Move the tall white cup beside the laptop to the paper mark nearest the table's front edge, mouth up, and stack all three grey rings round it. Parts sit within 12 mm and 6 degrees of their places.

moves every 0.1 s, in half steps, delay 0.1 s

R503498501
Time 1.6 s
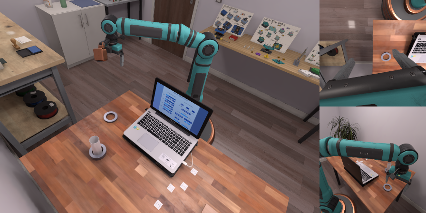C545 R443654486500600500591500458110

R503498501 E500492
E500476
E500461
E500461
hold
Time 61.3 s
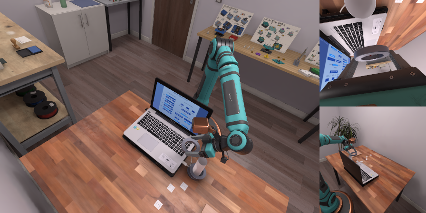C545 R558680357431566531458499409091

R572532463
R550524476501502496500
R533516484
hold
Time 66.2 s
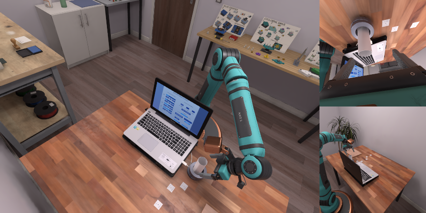C545 R574687339450578538440500420110

R409502460490518489500
R411528460490518490500
R417548464489518490500
R426574472489516490500
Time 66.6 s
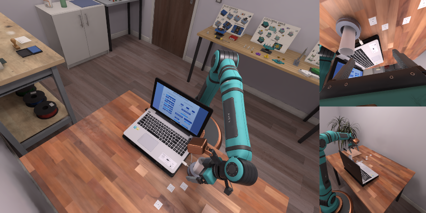C545 R559687332459583538432500427110

R438592478489516491500
R451608492488516491500
R464616503488516492500
R472614516489512493500
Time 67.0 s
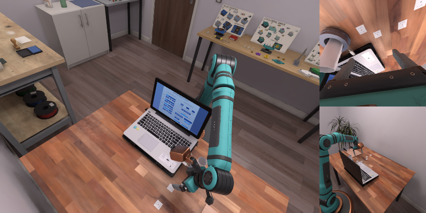C545 R548702328468587537425500434110

R476606524492510494500
R478586526
R479566527
R482542521
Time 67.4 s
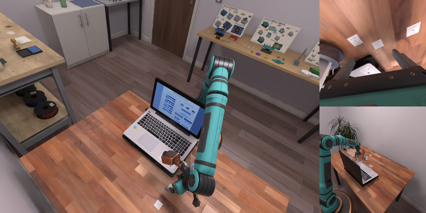C545 R543721331474590534420500440110

R485526516
hold
hold
hold
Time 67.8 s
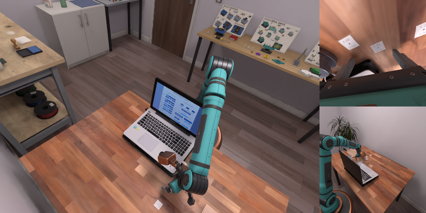C545 R540727334474590534420500440110

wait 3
R496496504
R493494507
R490494510
R492494509
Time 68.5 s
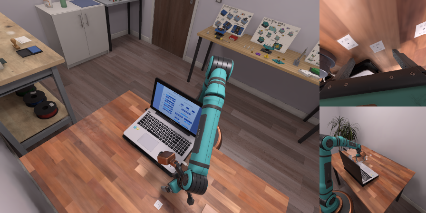C545 R540727334474590534420500440110

R493494507
R494496506
R494496506
R494498506
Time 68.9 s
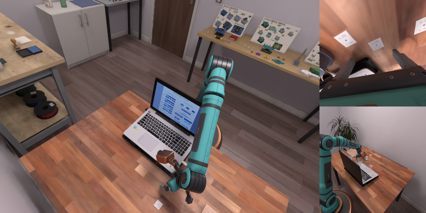C545 R538726335474590534420500440110

R494498506
R496498507
R493498507
R490498510499500501500
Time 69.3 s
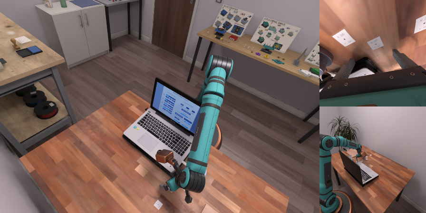C545 R538726335475591534420500440110

R486498512
R483498514500498500500
R482498516
R482498516
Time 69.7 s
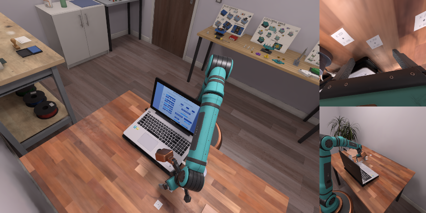C545 R537726336476591534419500442110

R484498515
R484500515
R484500515
R484500515
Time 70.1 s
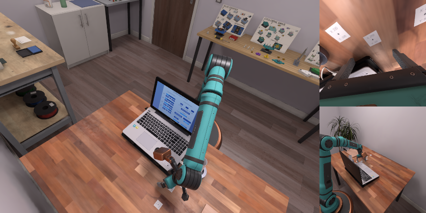C545 R535726338476591534419500442110

R485500516
R488500513
R489500512
hold
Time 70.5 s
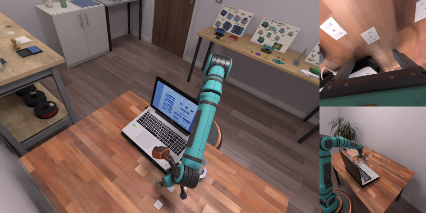C545 R533726339476591534419500442110

hold
hold
R499492504
R506484497503492503500
R521470484504490504500
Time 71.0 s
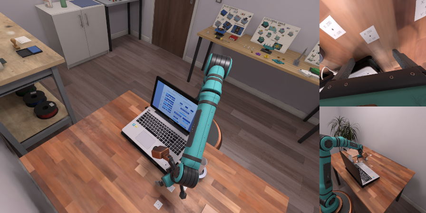C545 R533726339476591534419500442110

R536456468506490505500
R553438451509490508500
R564424442513488510500
R576418441514486512500
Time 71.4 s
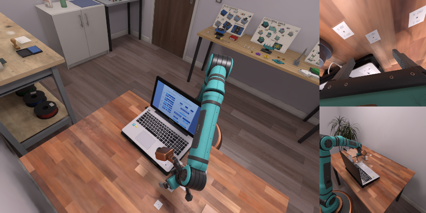C545 R538719335472589535422500438110

R585418445515484513500
R597424457514484514500
R609434470517482515500
R618450487516482515500
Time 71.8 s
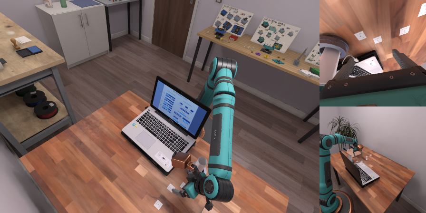C545 R552706325462583540428499431110

R622464504516482516500
R615484521514484515500
R605500536513486514500
R586518549510488510500
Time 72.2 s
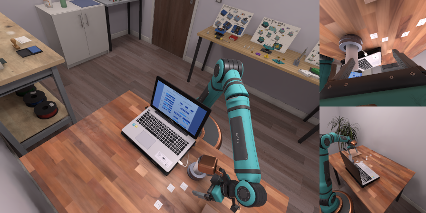C545 R572699324449575542436499424110

R569534557509490509500
R546548564506492508500
R527556565505494506500
R506556560504496505500
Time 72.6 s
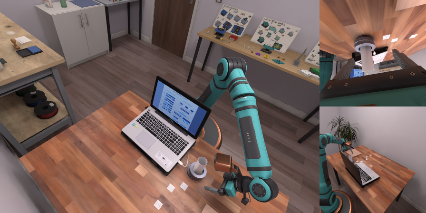C545 R585704332441569542441500419110

R492550549
R486538534
R485524521
R490510513
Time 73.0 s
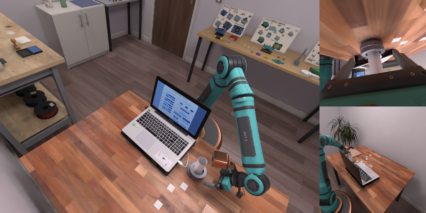C545 R585713341439567543443500418110

hold
hold
hold
R495504504
R489512509
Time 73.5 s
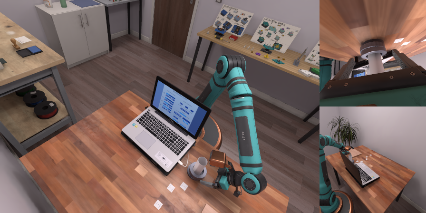C545 R584715342439567543442500418110

R476524516
R469534524
R464538528
R463538526
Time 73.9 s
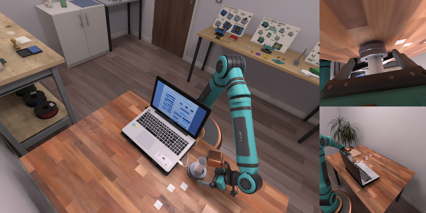C545 R581719344439567543442500418110

R469532524
R473526519
R483518516
R487510510
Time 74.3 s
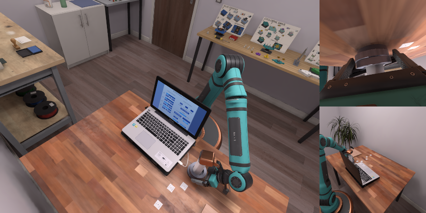C545 R575725348439567543442500418110

hold
R497500503
hold
R499498503500498500473
